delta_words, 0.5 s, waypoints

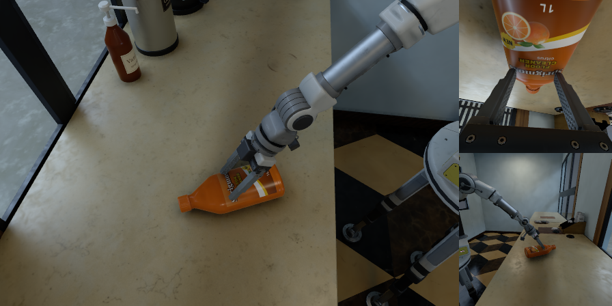R -20 646 361, -54 83 -16, 29 0 -96, 60. Camera 718, -3 82 57, 100 3 0

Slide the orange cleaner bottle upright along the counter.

R right 6 up 1 away 2 tipright 1 close 1
